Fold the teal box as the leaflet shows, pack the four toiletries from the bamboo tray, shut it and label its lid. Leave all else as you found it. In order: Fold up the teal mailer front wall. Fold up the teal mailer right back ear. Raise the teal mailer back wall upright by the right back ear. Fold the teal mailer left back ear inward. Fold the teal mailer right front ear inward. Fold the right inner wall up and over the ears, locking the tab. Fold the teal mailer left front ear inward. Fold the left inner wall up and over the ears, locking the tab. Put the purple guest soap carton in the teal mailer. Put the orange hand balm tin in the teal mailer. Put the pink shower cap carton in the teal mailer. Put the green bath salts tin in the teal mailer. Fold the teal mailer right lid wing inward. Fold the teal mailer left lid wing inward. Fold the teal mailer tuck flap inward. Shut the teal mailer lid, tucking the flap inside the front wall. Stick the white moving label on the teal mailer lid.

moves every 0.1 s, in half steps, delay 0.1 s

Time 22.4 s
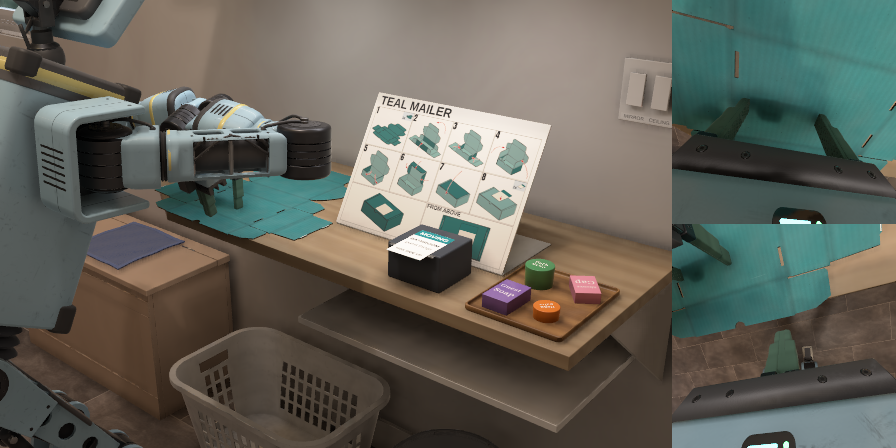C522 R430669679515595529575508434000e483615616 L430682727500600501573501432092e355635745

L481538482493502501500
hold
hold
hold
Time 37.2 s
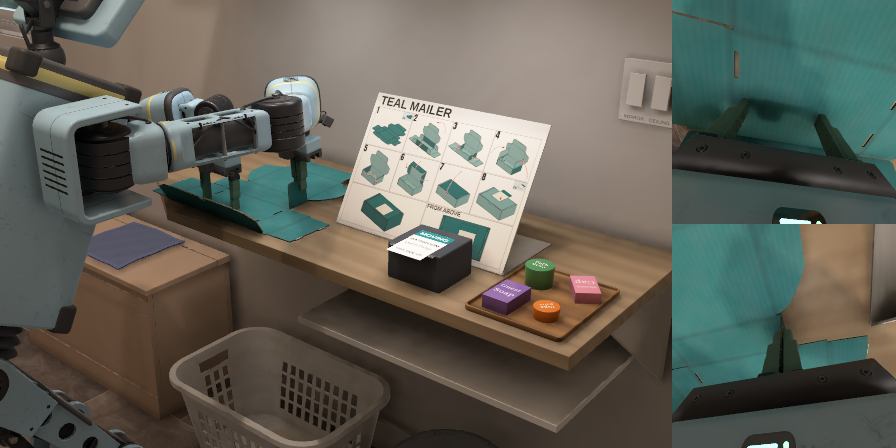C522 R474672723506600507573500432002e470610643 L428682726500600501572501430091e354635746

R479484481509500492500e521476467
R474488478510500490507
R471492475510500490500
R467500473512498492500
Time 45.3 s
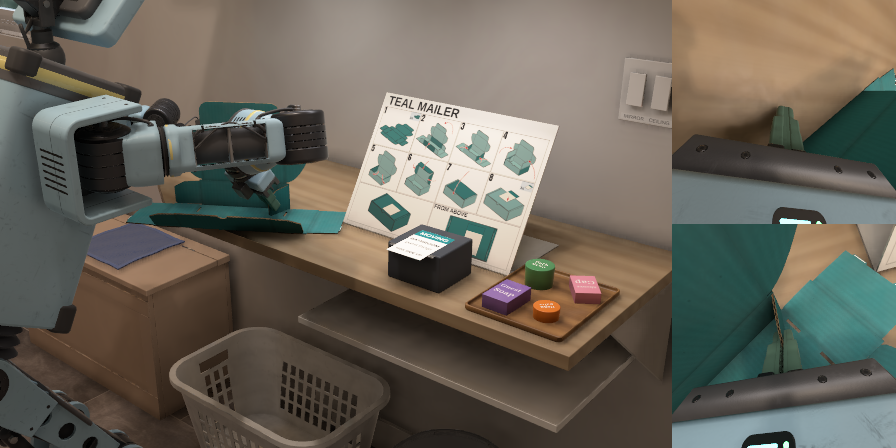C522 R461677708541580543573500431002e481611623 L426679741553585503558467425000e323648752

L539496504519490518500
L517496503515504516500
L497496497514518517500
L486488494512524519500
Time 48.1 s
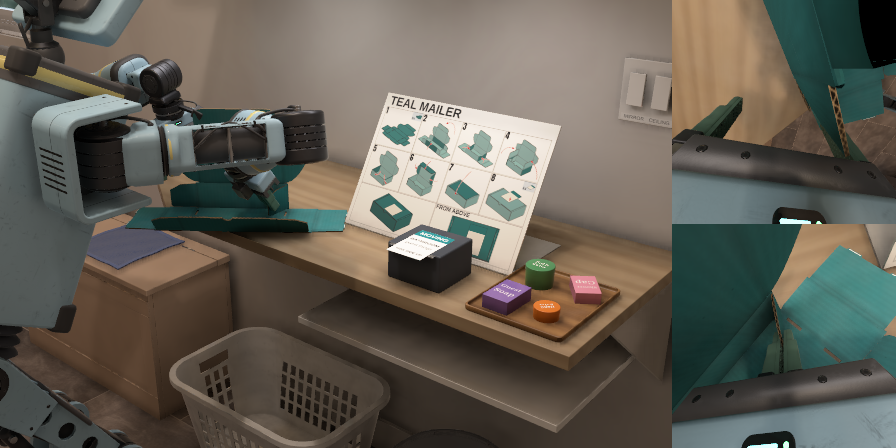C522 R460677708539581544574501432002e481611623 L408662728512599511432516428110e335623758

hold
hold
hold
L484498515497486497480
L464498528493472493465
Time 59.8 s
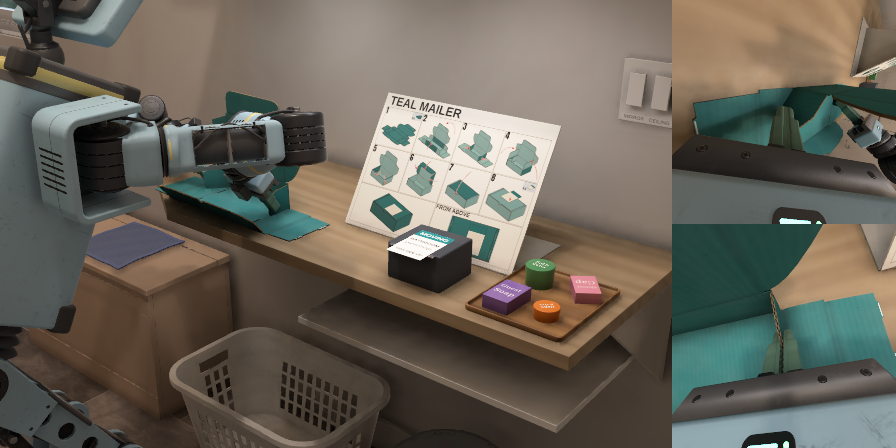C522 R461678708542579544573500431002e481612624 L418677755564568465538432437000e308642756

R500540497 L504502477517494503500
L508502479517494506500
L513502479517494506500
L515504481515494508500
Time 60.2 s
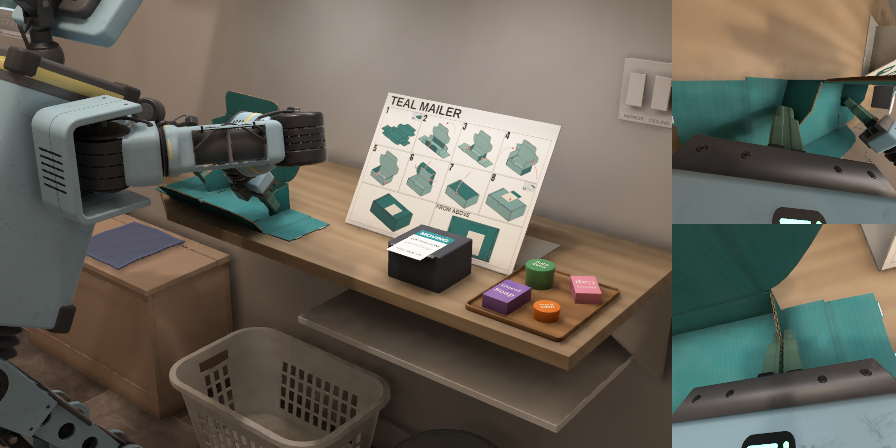C522 R461678708542579544573500432002e481612623 L418677749564574478542443430000e307640756

L519504477517494509500
L531506469521492513500
L545508461523490516500
L556508467522488518500
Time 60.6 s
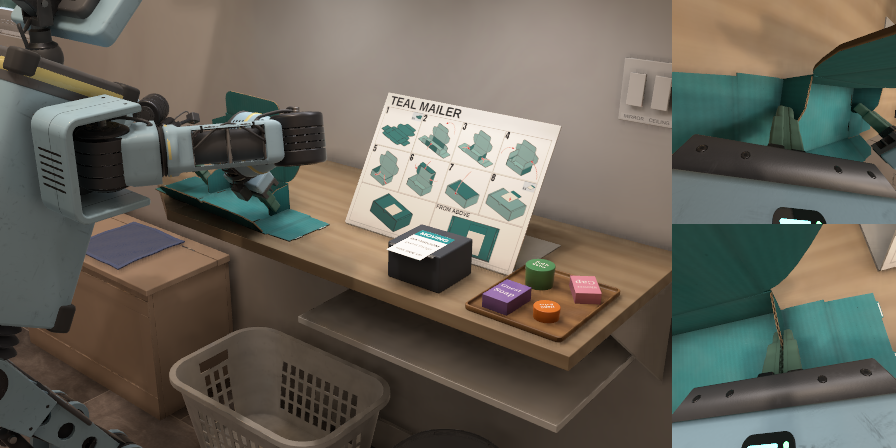C522 R461678708542579544573500431003e481612623 L421676746558581495551458425000e313639757

L560508480521488516500
L551504502521488516500
L542502507519490515500
R499538499494496505500 L527502508512494508500
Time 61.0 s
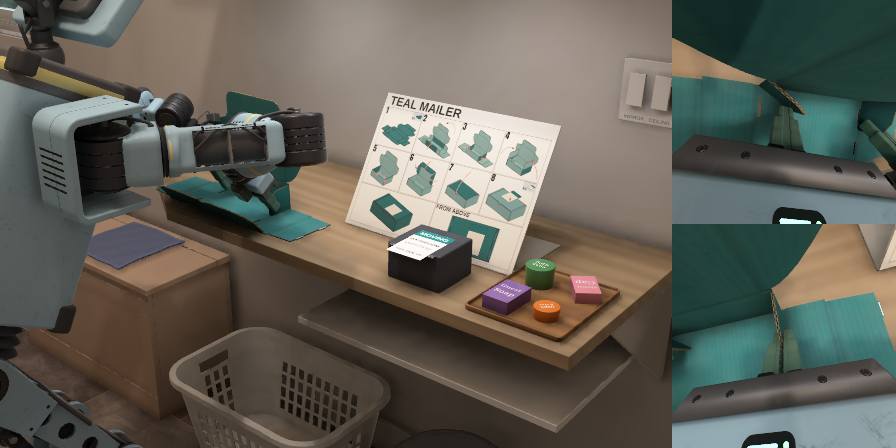C522 R461678708543579544572500431002e481613624 L432677741547587514563478425000e333638754

hold
R497540500
hold
L501502501499502501500
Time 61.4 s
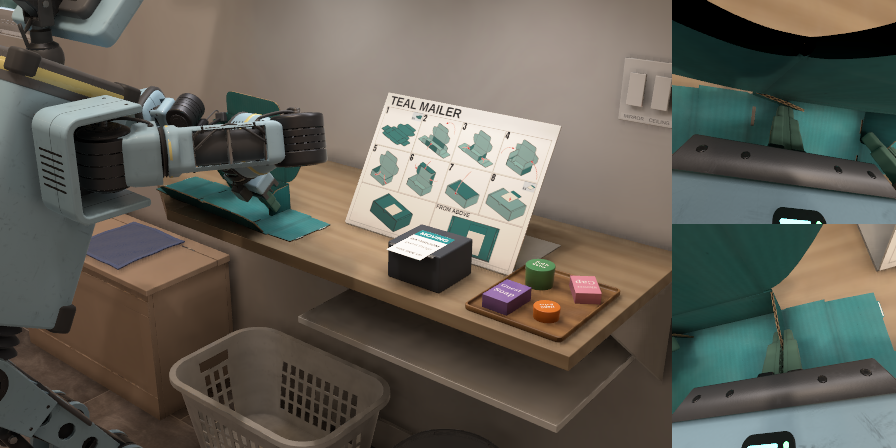C522 R461678708543579544572499431002e481612624 L435677742544588520565485426000e338637753

L492494500503514506500e494484508
L480486499507526510500
L475484499508532512500
L475484499508534512510
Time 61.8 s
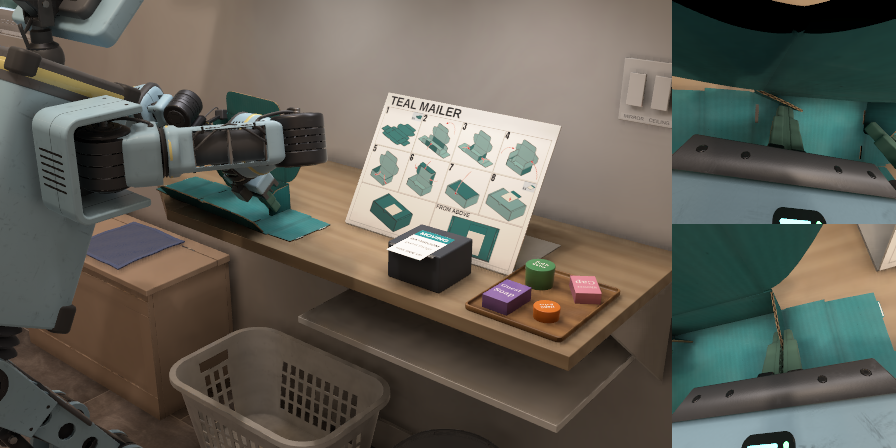C522 R461678708543579544572499431002e481613624 L433675741542589518558489419000e336634755

L476484498508532512507
L477482496508532512513
L479482498508532512500
L479480498507532513512
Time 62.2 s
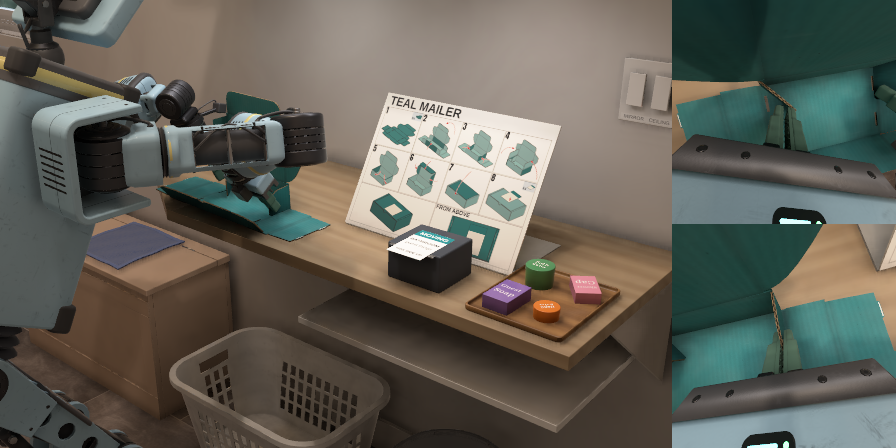C522 R461678708543579544572500431002e481613624 L427670740538591514536499407011e333630757

L479478498507532513500
L480478496508534512509e496470507
L482480495508532512500
L480482494508532512517
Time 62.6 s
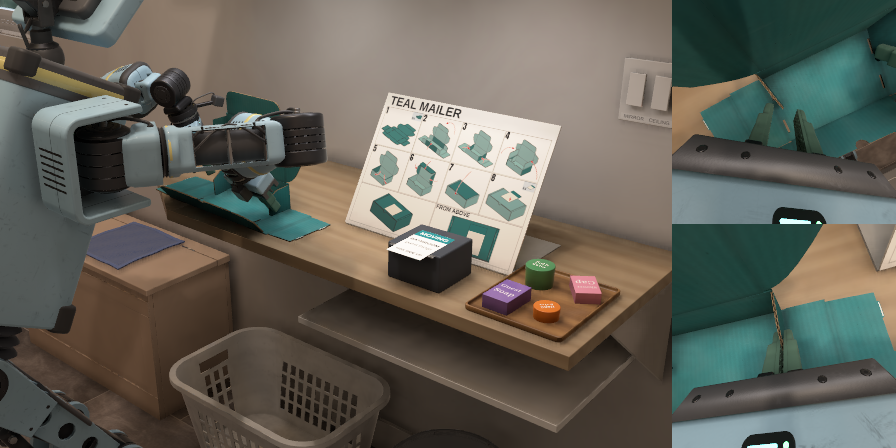C522 R461678708543579544572499431002e481613624 L421665739533594510511507401032e331624759

L478486494508532512500
L480486494508530512526
L481488491507530513500
L481490488508530512529
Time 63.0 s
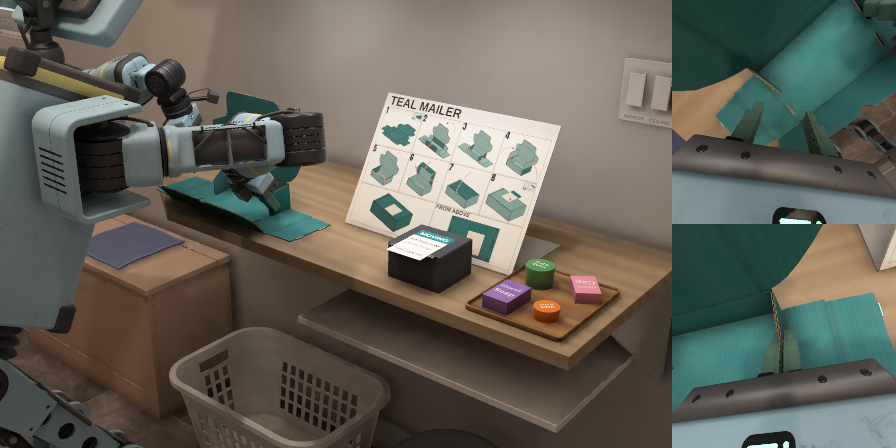C522 R461678708543579544572499431002e481613624 L416661737527596509486513402063e331620760

L482494487507528510500
L483498488507526510516
L485502490507526510500
L486508488507526510504
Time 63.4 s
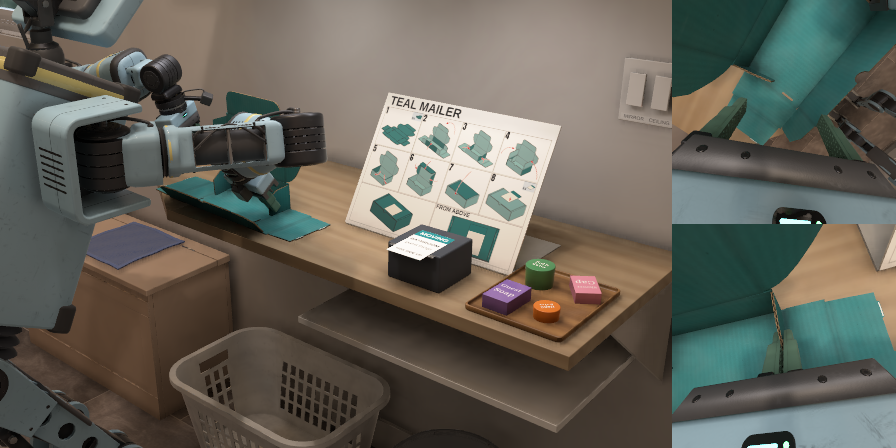C522 R461678708543579544572499431002e481613624 L412659733521597509464517408102e331617760

L488514487507526510500
L488520487505528512504
L485524487507530513500e507496499
L486524488508530512500
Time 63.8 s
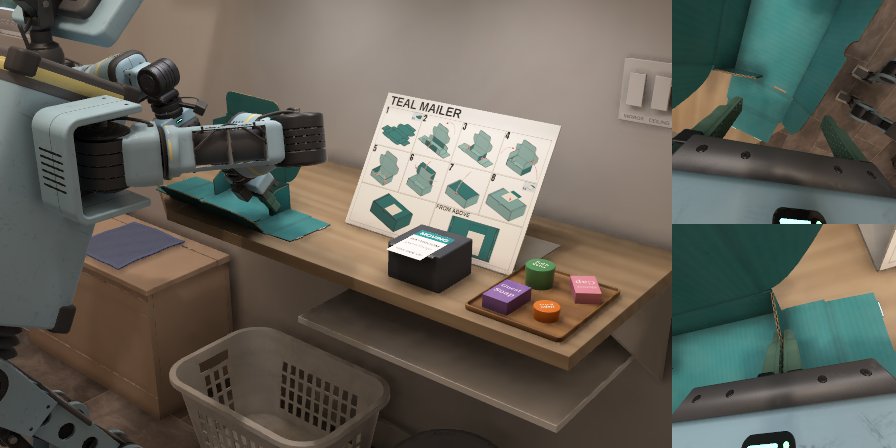C522 R461678708543579544572500431002e481613624 L408661730516598511444518419110e332617760

L493516493504518507500
L500506500500506503500
hold
hold
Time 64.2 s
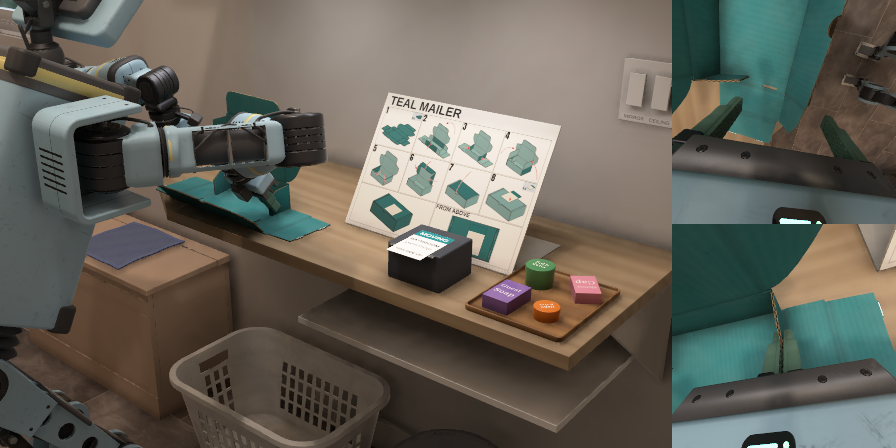C522 R461678708543579544572499431002e481613624 L406664727512599512432517429110e333617759

hold
L506522503500500500500
L507538502501500499500
L508538503
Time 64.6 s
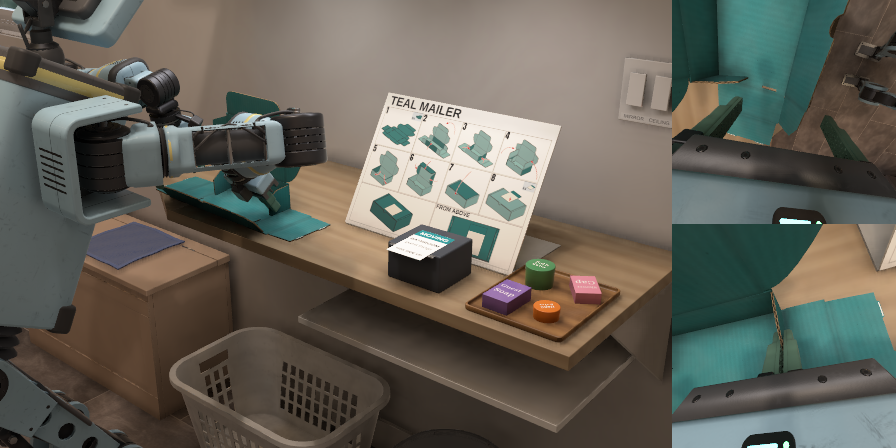C522 R461678708543579544572499431002e481613624 L406667728512599512432517429110e333617759

L511528509
L515518516
L520510522
L525500524
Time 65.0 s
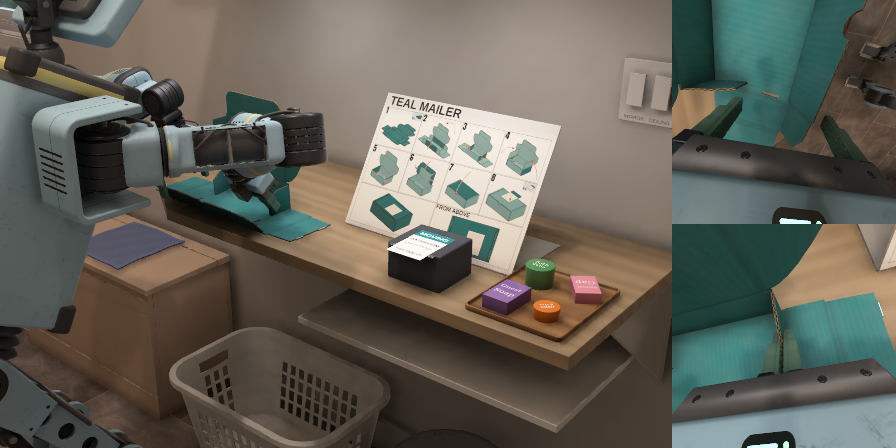C522 R461678708543579544572499431002e481613624 L408672729512598513432518429110e334621759

L523492525
L520490522
L519492520
L519496520
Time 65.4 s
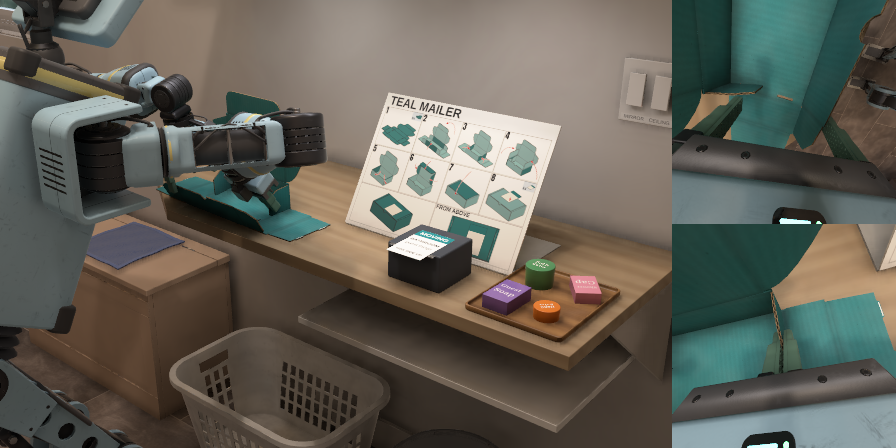C522 R461678708543579544572500431002e481613624 L413670734512598513432518429110e335620758

L519498520
L518500519
L516502518
L514504515
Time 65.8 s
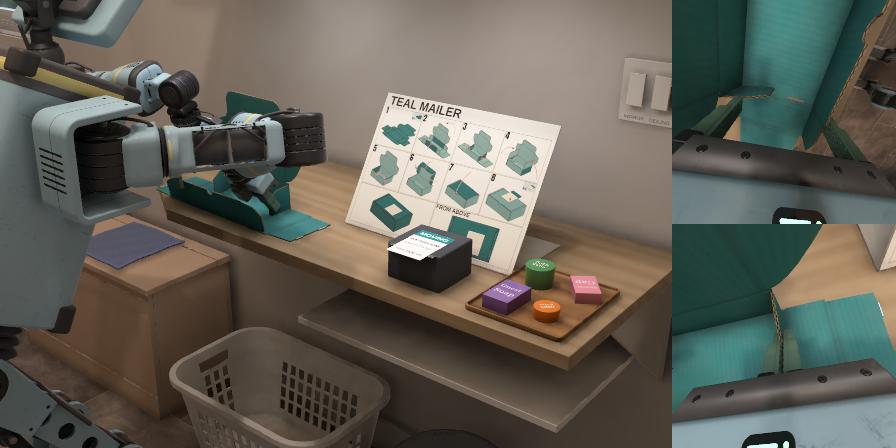C522 R461678708543579544572499431002e481613624 L416669737512598513432517429110e337619758

L510504510
L507504507
hold
hold
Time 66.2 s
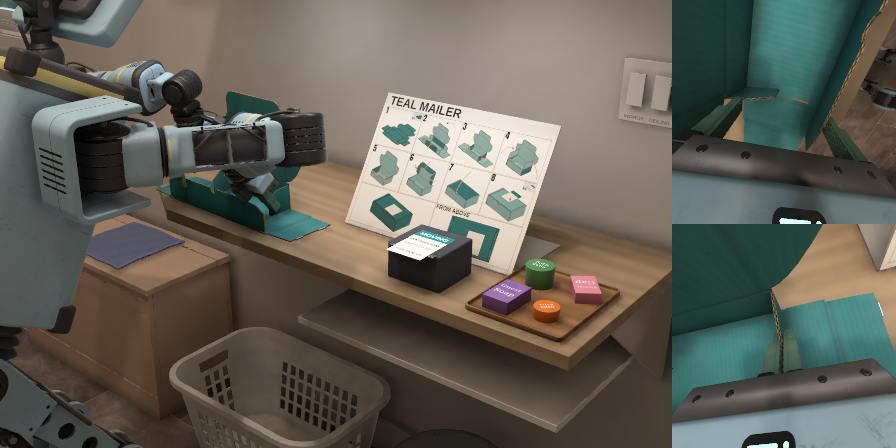C522 R461678708543579544572500431002e481613624 L417669738512598512432517429110e338619757

hold
L504512504
L505520506
L505520506
L504518504
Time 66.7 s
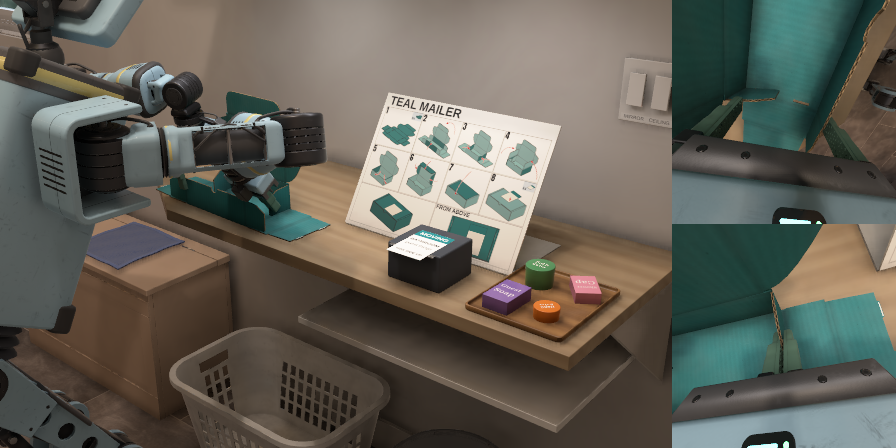C522 R461678708543579544572500431002e481613624 L417670739512598513432518429110e338620757

R497540500 L504520504
R497542500 L504522504
L504524504
hold
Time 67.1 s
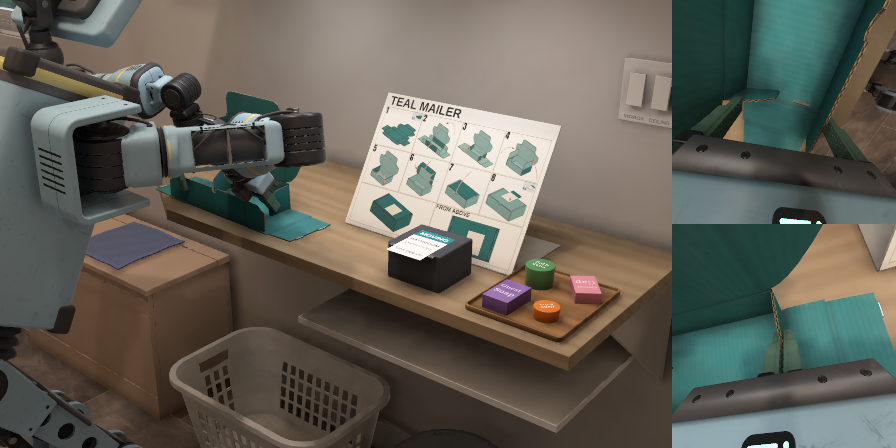C522 R461678708543579544572500431002e481613624 L417670739514598514433520429110e338620757

hold
L504528504
L503534503
L501538504
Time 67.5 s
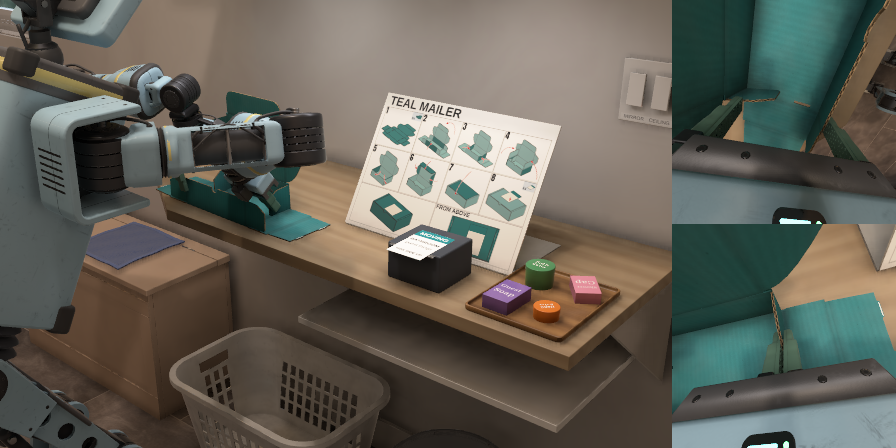C522 R461678708543579544572500431002e481613624 L417671739515598515433521429110e338620757

L501538504
L501538504
L501540504
hold
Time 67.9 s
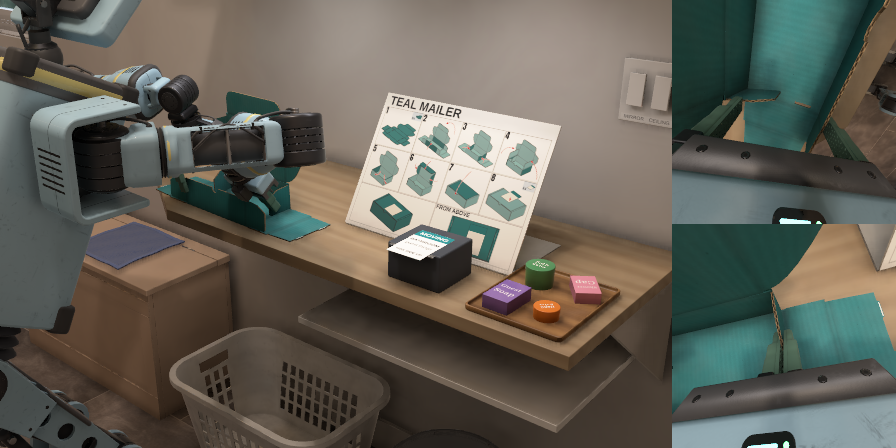C522 R461678708543579544572500431002e481613624 L417671739517597516433523429110e337621758

hold
L501540504
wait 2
R497534500494496505516
R497520500
R497490500
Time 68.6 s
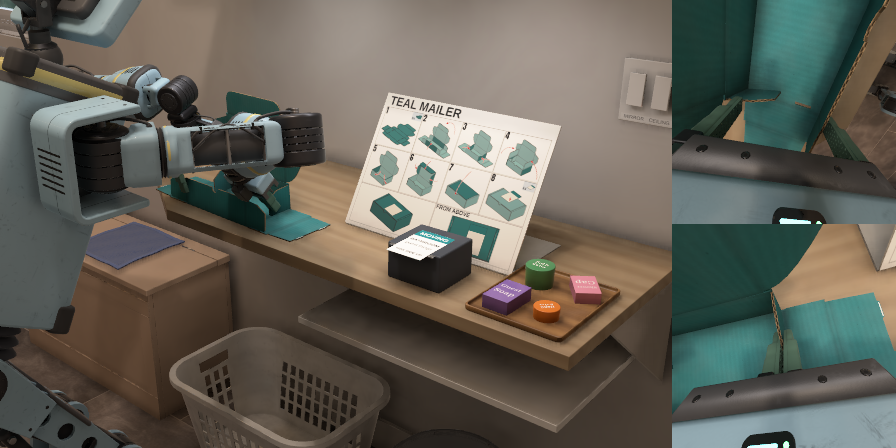C522 R461678708543579544572499431004e481613624 L418671739517597517433524429110e337621758

R504448504e505464490 L498540504
R500454497498500504500e505464487
R496472487496500507491
R493482466491498514500 L496540501
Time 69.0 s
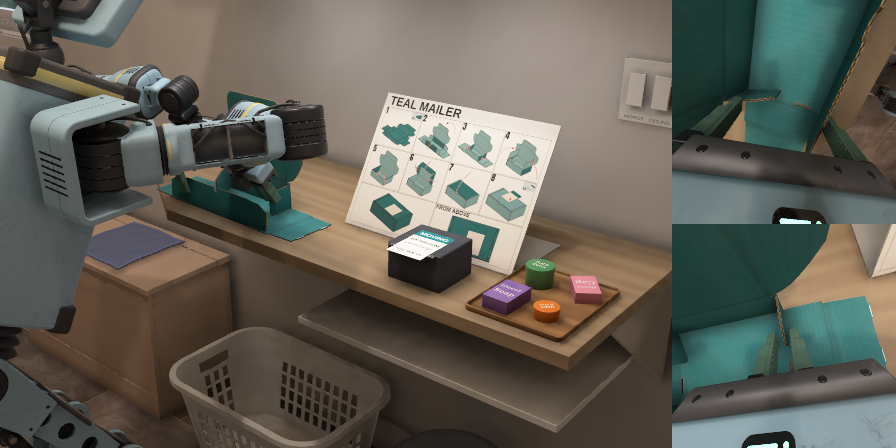C522 R460671707540581543573500432018e481608622 L418671739518597517433524430110e337621758

R484482444487498521482 L496542501
R478482433483498526500
R476486430483496526500
R474498428482496528500e511490444
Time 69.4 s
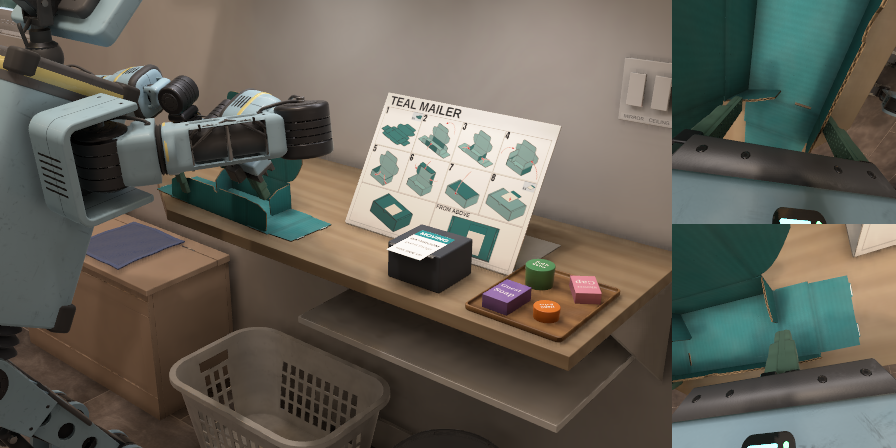C522 R456666695527589536574505433000e484605613 L418671739518597517433524430110e337621758

R476510430481498526500e509494448
R483516450487498521500
R491518473491500514500
R496522490491500511500
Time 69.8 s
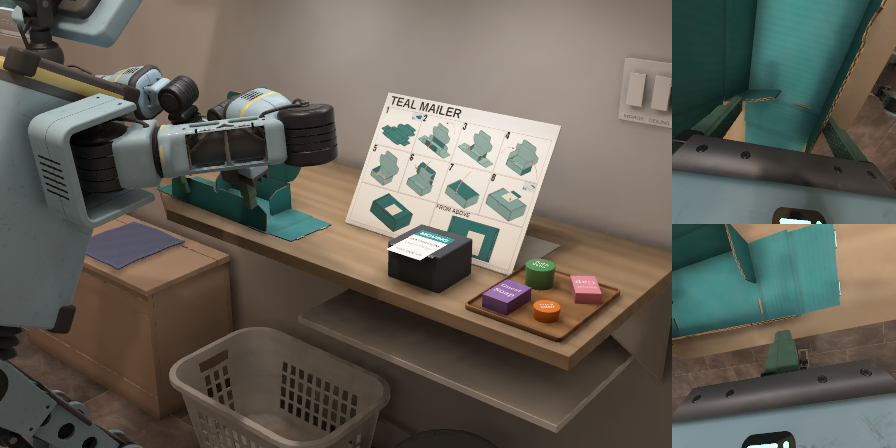C522 R450667680510596526574510434000e486604601 L418671739518597517433525430110e337621758

R499530499493498510500
R503554506492498512500
R511570515492500512500
R527550524497500511500
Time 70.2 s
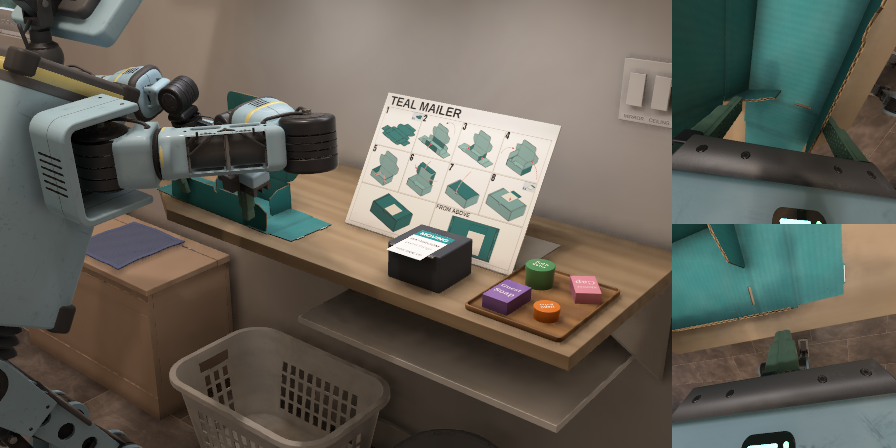C522 R449673679502598521574513434000e486608601 L418671739518597517433525430110e337621758

R540518531503498509500e500506500
R541504541503498506500e500498508
R532502546500500506500e498502521
R519502535501500504500e498502515
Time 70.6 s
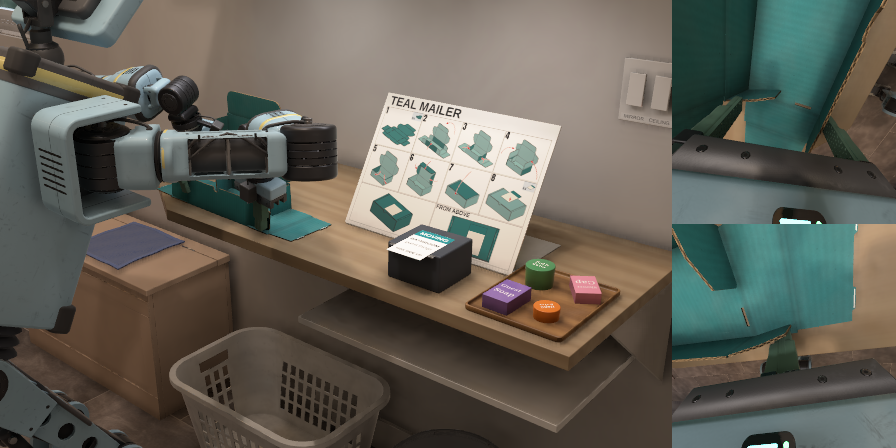C522 R456680685495598520573517434000e486611603 L418671739518597517433525430110e337621758

R507504516501500501500
hold
hold
L492542500490502515500
L490540498487502518500
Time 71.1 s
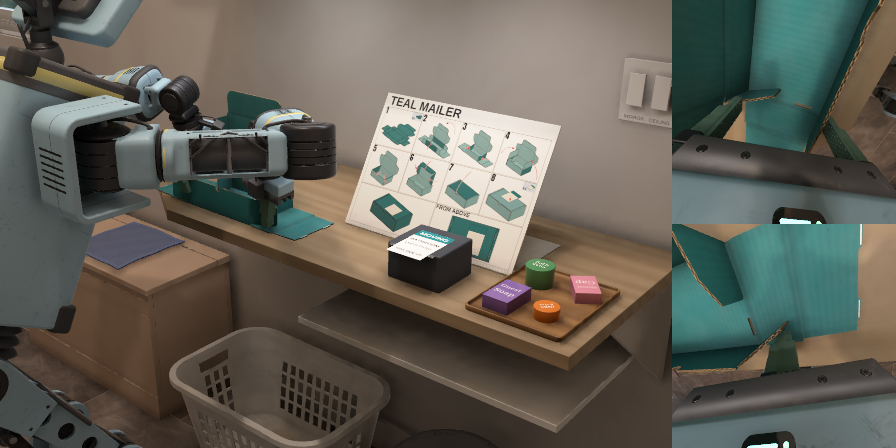C522 R458680688493598520573519434000e486611605 L419671739518597517434525429110e337621758

L490538498484502521500
L490538498482502522500
L490540498482500522500
hold
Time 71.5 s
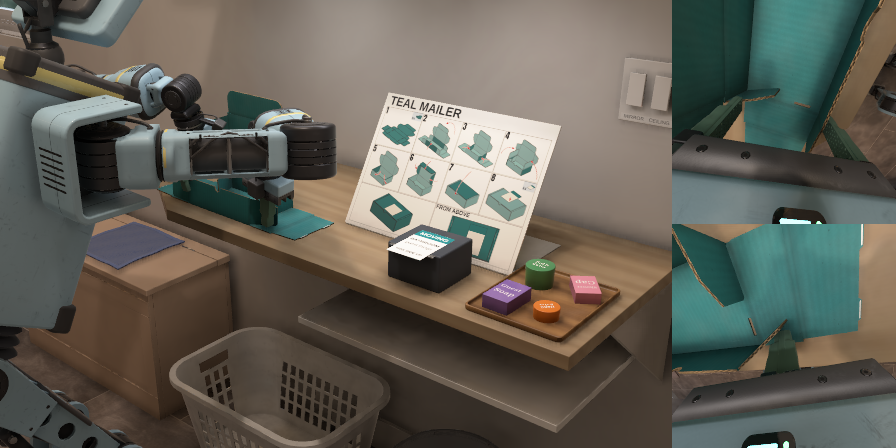C522 R458680689493598521573519434000e486611605 L418671739515598514433521429110e338621757

L490544498487500518500
hold
hold
R507504534497498503500
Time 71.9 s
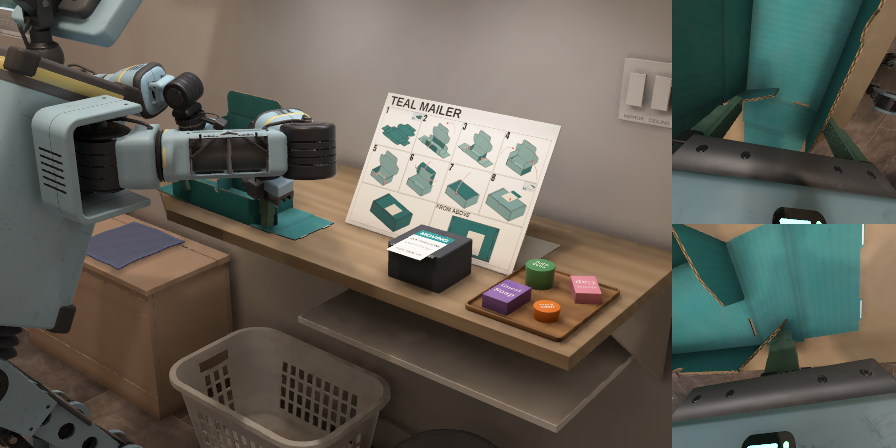C522 R458680688493598521573519434000e486612605 L418670739514598512433519428110e338620757

R511504561494496505500 L490544498
R498504565490496507500
R480502554487498507500
R467502541488500508500 L490542498
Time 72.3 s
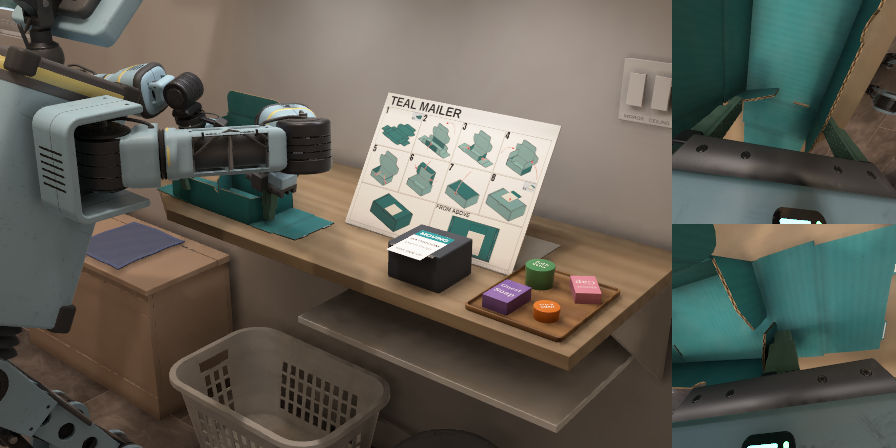C522 R457680699489598515574518435000e483613616 L419670739514598512433519428110e338620757

R463502531491502508500
R461504520491500508500e486498535
R460502510493500507500
R465502503
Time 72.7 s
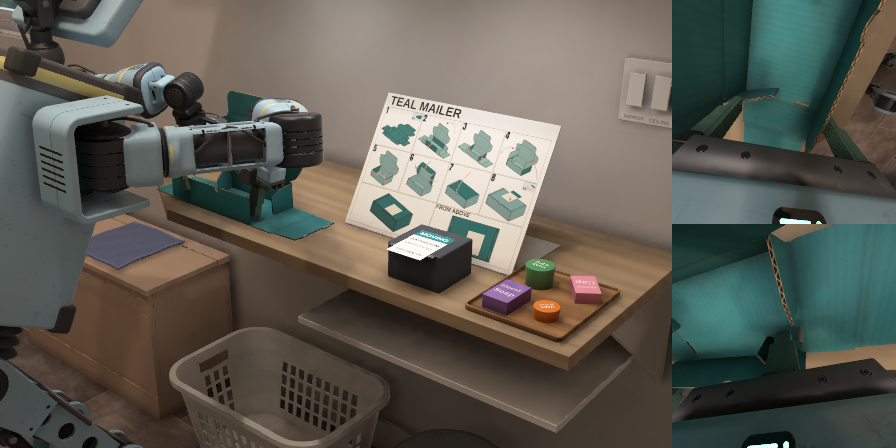C522 R449680704483598508573518433000e479613626 L419670739514598512433518428110e338620757

R473498498
R504472499497500497500
R534444501496500496500
R550442498497500494500
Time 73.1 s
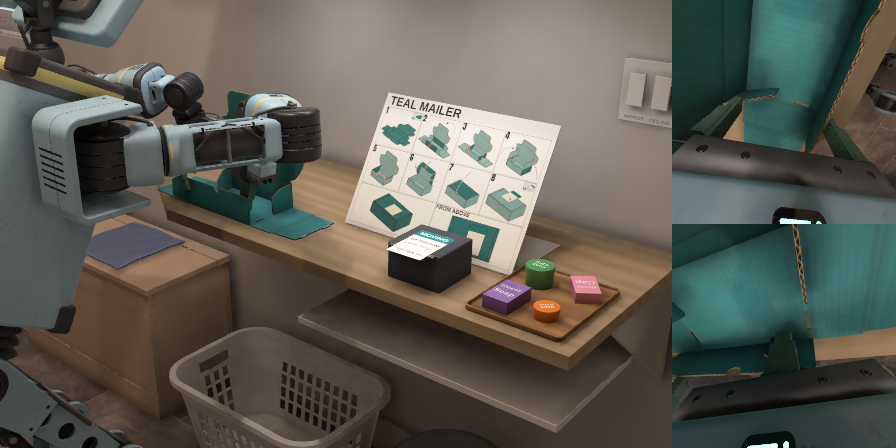C522 R446675704484599506572516433000e479611628 L419670739514598512433518428110e338620757

R554458488497500494500
R563478480496500496500e511480471
R569498474496500496500e511488471
R575516463496498493500e514500459
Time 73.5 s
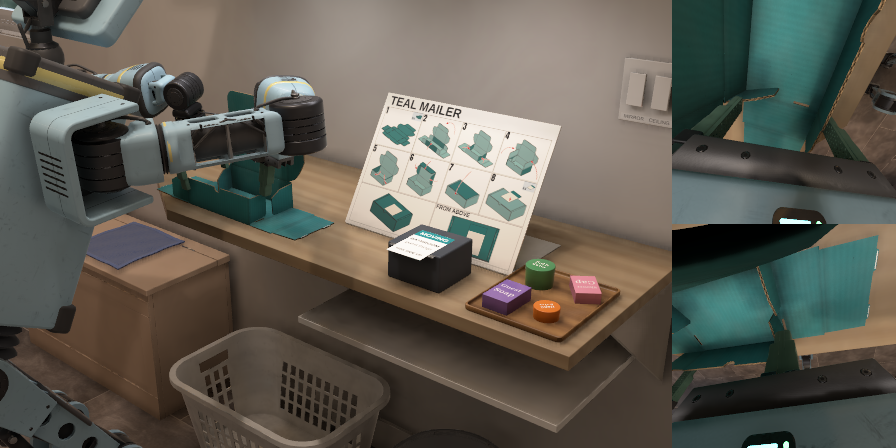C522 R458667700488599504573511433000e481606623 L419670739514598512433518428110e338620757

R580530453496498493500e516508452
R581536446496500493500e516512447
R581538443496500493500e513510447
R572534452496500493500
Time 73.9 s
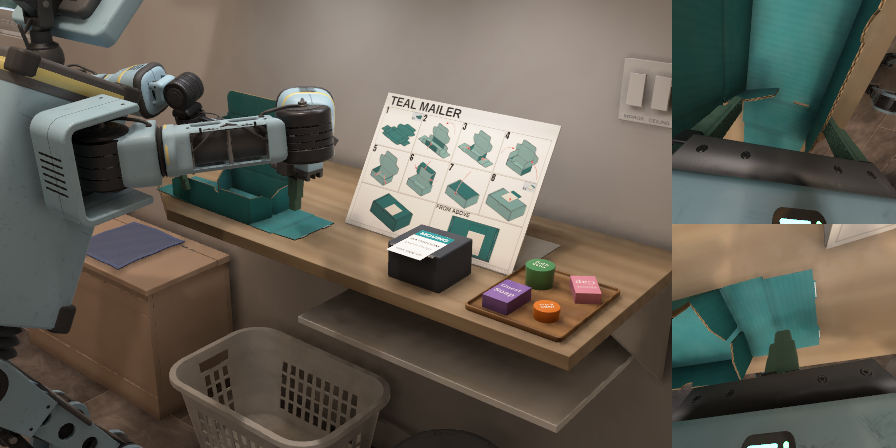C522 R475672688494600501574506433000e484607613 L419670739514598512433518428110e338620757

R561528463497500494500
R539528475496500496500
R522526488497500497500
R511526498
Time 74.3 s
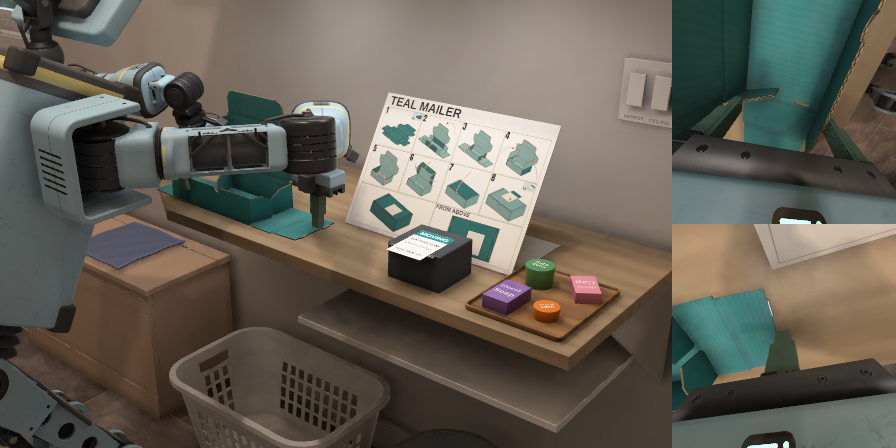C522 R486678680498600499574501433000e486609605 L419670739514598512433518428110e338620757

R507528499499500499500
R504520502
hold
hold
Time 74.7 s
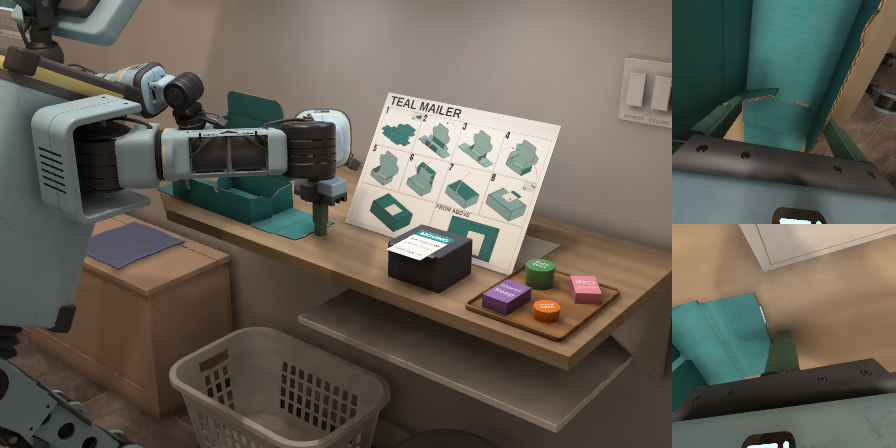C522 R487682680499600499574500433000e486611605 L419670739514598512433518428110e338620757

R501506504
R501510501
R503504503
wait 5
R503504506
R500504506
R497504508
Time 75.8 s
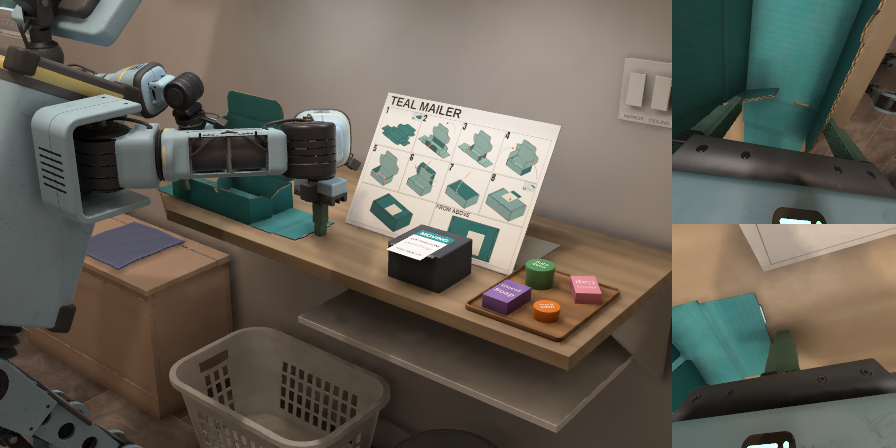C522 R487682680499600499574500433000e486611605 L419670739514598512433518428110e338620757

R495502510
R495502510
R497502508
R497504508
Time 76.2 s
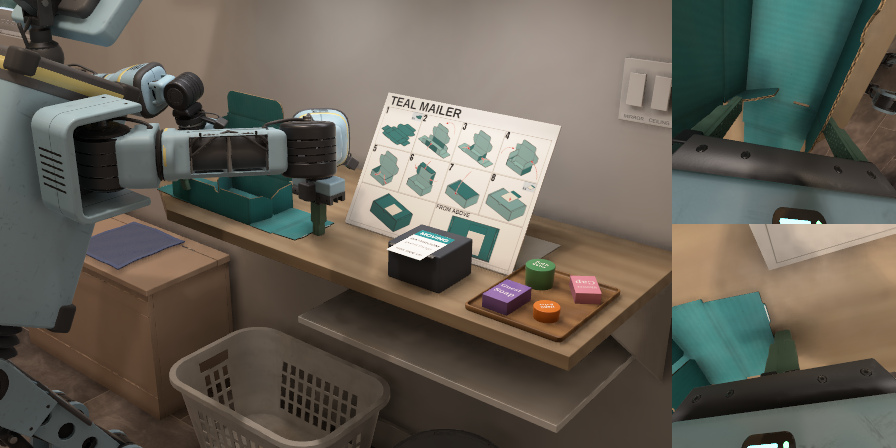C522 R486682681499600499574500433000e485611606 L419670739514598512433518428110e338620757

R497504508
R497502508
R503502503
hold
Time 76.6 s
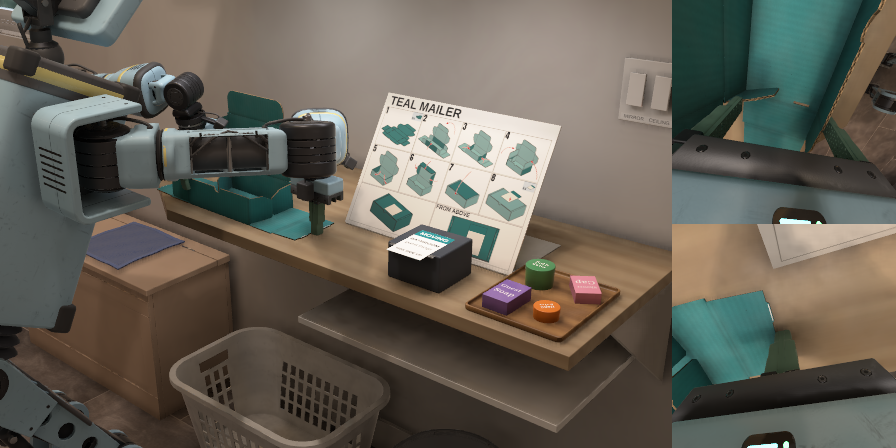C522 R485682681499600499574500433000e485611607 L419670739514598512433518428110e338620757

hold
hold
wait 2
R500502503501500499500
R497500506
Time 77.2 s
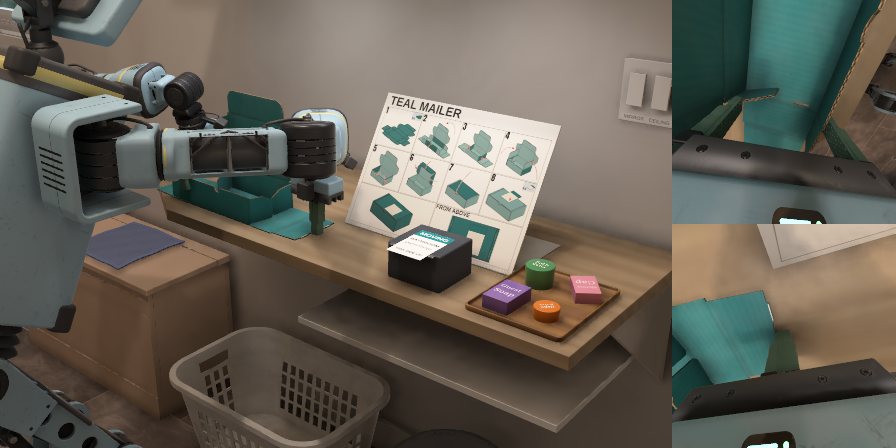C522 R485682681499600499574500433000e485611606 L419670739514598512433518428110e338620757

R497496506507502504500
R496492507511502512500
R494484508518500519500
R495478510523498525500
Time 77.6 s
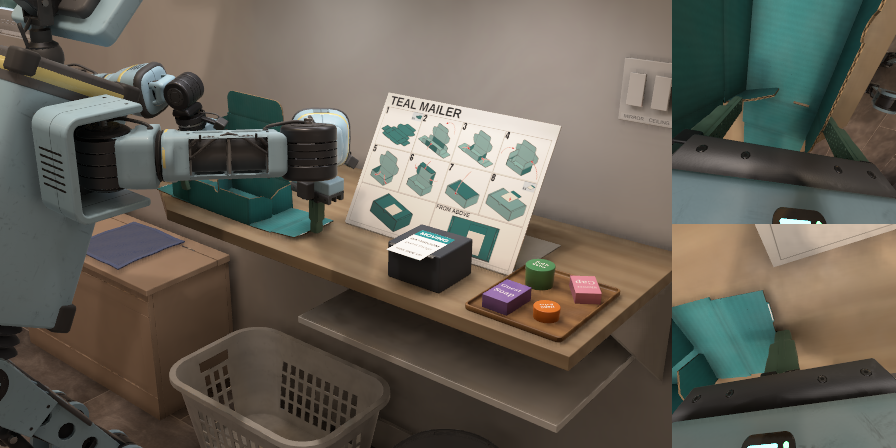C522 R485680681494600505573508432000e486611603 L418670739514598512433518428110e338620757

R494476511526500528500
R491478514524500529500
R488484517524500529500
R487490518525500526500
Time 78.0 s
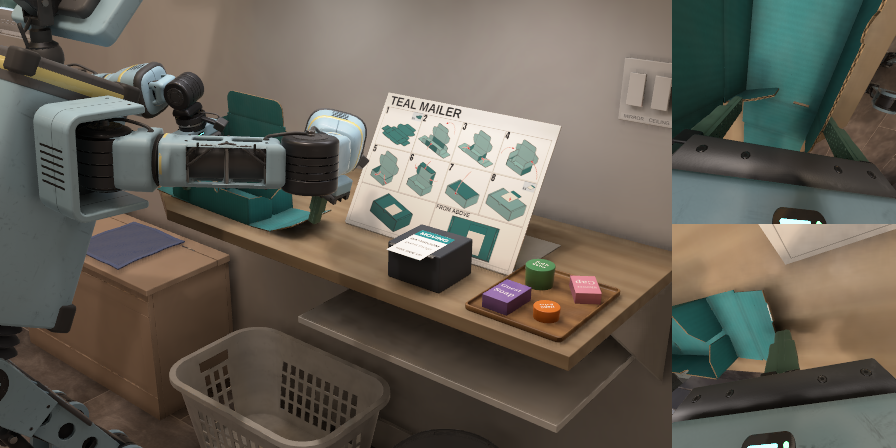C522 R483675682474594523569534437000e486614595 L418670739513598512433518428110e338620757

R484496523518500519500
R478496526510500510500e500502506
R472490532497500497500
R473476530486500485510
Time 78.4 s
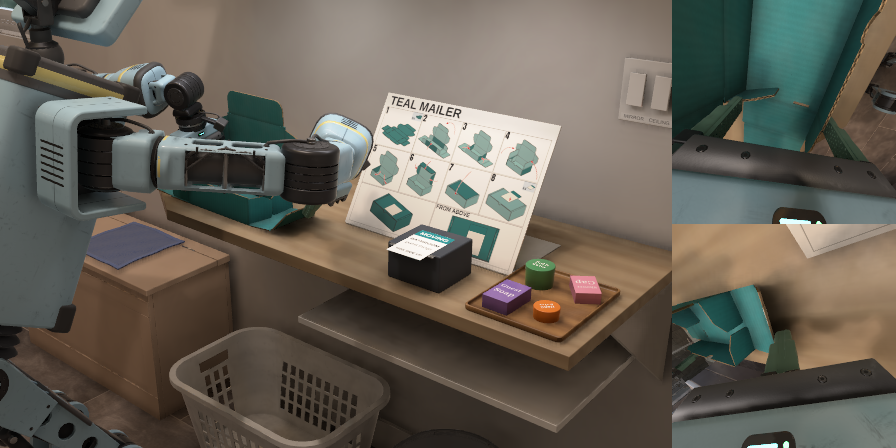C522 R479672686465588532565548441000e486616592 L419670739513598512433518428110e338620757

R476466527478500479500
R479460525475500476521
R478462526475500474500
R476464527474500472516
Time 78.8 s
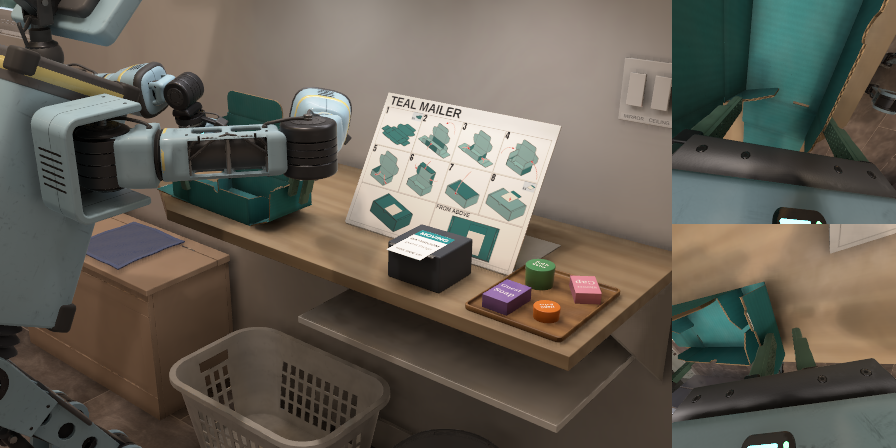C522 R474664691480596518571527435025e486609602 L418670739514598512433518428110e338620757

R473468530474500472500e480452579
R471472533477500475513e475452578
R469480534486500483500
R468490536499500490508
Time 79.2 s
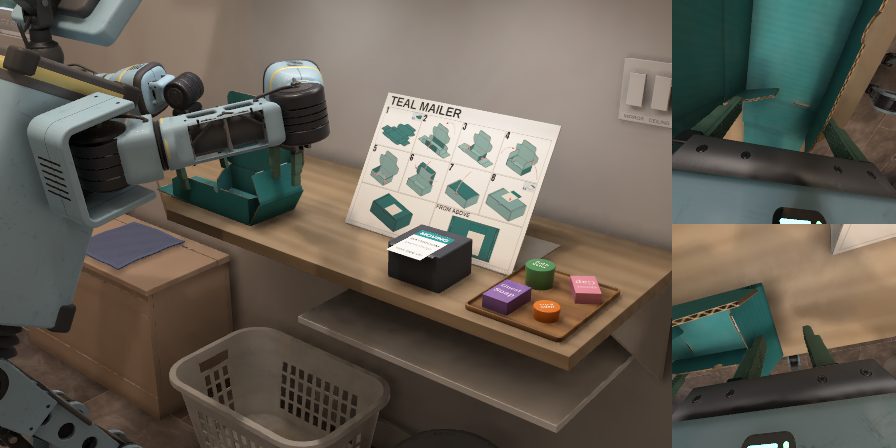C522 R467657697500600501574501433052e482599618 L418670739514598512433518428110e338620757

R471500533509500492500
R475506532513500491505
R478514532516500488500
R480524532516500485500
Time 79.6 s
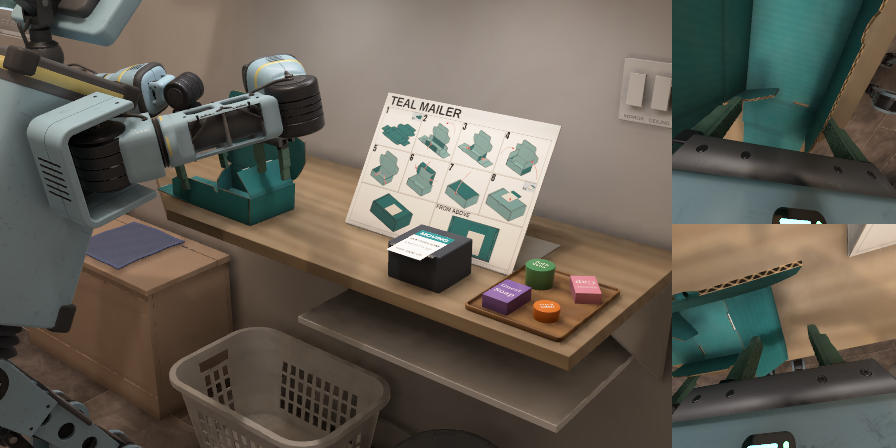C522 R461657703508599508574500432064e479597625 L418670739514598512433518428110e338620757

R488530531518500484500 L492540497490502515500
R493534528518500484500 L493536498491502514500
R502534523519500482500 L493534498
R508534517520500481491e501506499 L493530498491500511500
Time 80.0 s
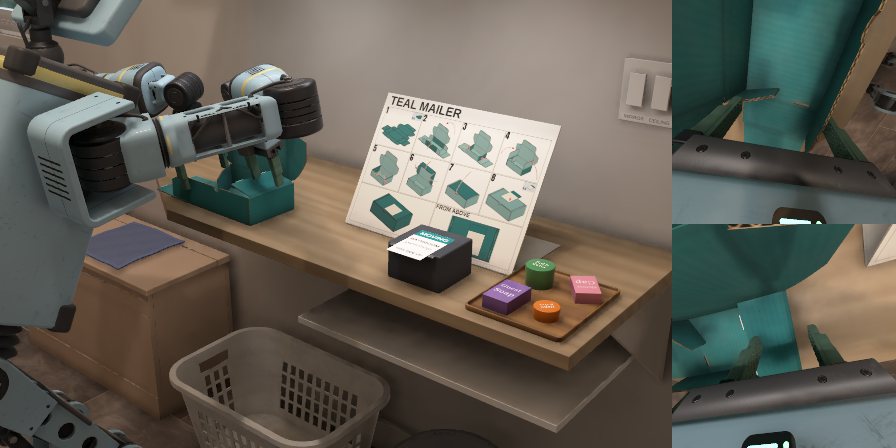C522 R458662708521595522574499433064e479599627 L418670739514598512433518428110e338620757

R511532512520500484500 L493526498493500510500
R512532510519500482480 L493524498495502510500
R517532509520502481500 L494522500497502508500
R515534508519502479496 L494520500
